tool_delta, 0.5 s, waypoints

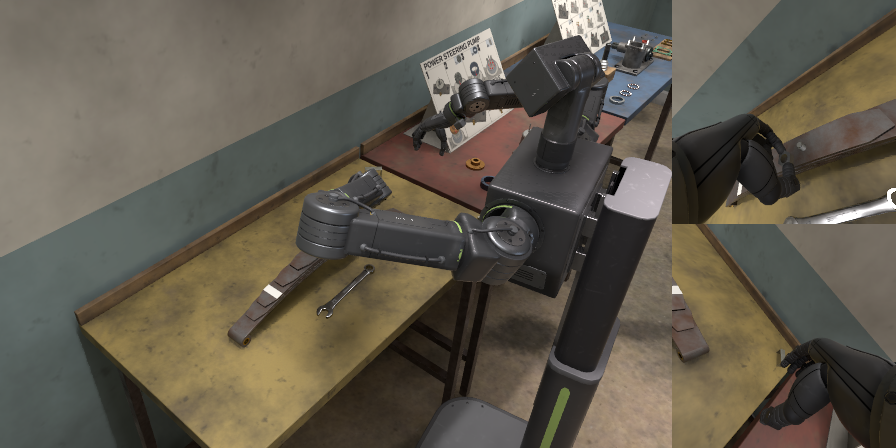R 264 876 1475, 0 100 0, -90 0 44, 58, tips 12 4 105, 18 75 105, 4 74 105, -10 75 102, -23 76 91. L -5 905 1114, 0 100 1, 91 0 -41, 7, tips 15 -25 90, 15 -51 92, 5 -38 54, -8 -35 48, -18 -35 44. Base. Camera 1038, 0 61 79, 100 -1 0

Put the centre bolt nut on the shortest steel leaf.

R500500500500500500501t500500500i500500500r500500500l500500500 L488493512500499493493t500496499i501504499m500500500r500501501l500500500 B500500500
